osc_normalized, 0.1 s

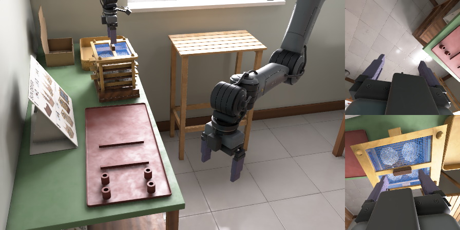R 199 -695 288, 0 -1 -100, -42 -91 0, 84. L 545 338 309, 0 0 -100, 0 -100 0, 94. Base. Camera 1156 809 947, -57 -62 -53, -74 67 2

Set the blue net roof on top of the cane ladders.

[-0.061, 0.037, 0.092, 0.000, 0.000, 0.000, -0.80, 0.000, 0.000, 0.000, 0.000, 0.000, 0.000, -1.00, 0.000, 0.000, 0.000]
